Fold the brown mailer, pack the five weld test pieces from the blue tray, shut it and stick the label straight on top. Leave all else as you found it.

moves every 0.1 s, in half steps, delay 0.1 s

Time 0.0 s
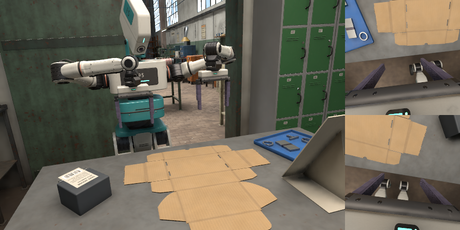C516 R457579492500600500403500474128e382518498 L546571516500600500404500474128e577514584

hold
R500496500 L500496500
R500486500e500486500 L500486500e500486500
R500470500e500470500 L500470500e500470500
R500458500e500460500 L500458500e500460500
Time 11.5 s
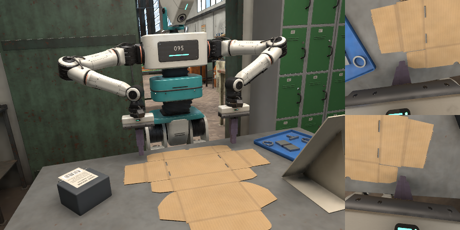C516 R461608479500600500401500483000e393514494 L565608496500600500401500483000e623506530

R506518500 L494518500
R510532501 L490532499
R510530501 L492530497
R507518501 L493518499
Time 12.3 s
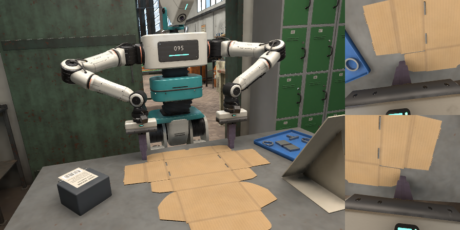C516 R464614479500600500401500483000e396517492 L562614496500600500401500483000e620510527

hold
hold
R508502500
R508504500 L493504499
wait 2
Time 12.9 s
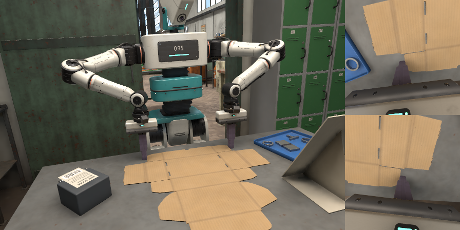C516 R464614479499600500401499483000e397517491 L562614496501600500402501483000e620510527

R508502500 L493502499
R508500500 L493500499
R508498500 L493498499
R508496500 L493496499
R510486501 L493488499
R510478501 L490478499
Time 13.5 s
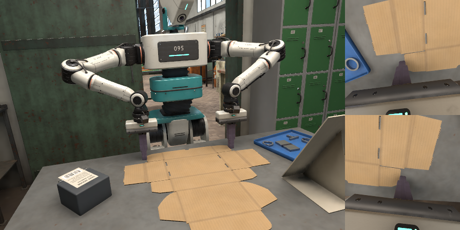C516 R464614479499600500401499483000e397517491 L562614496501600500402501483000e620510527

R513472501 L487472499
R514468503 L484468499
R518468504 L483468497
R517474503 L483474497
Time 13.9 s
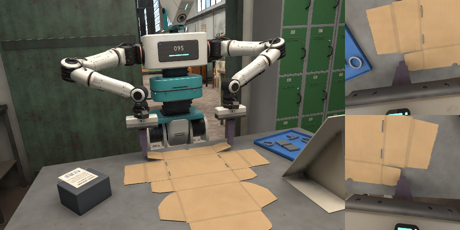C516 R465609479499600500401499483000e396515491 L561609496501600500402501483000e620508527

R497490500 L504490501
R476508496 L524508504
R476536496 L524536504
R493554499 L507554501
